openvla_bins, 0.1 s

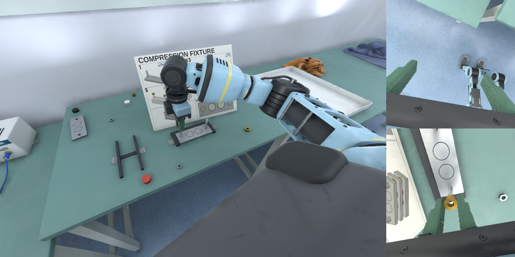R -50 -13 556, 0 69 73, 42 66 -62, 22. L -430 288 145, 0 69 72, 83 -41 39, 110. Base. Head -34 46. Camera 477, 0 -69 -72

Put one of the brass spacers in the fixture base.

128 129 129 128 128 128 0 128 128 128 128 128 128 255 128 128 128 128 128
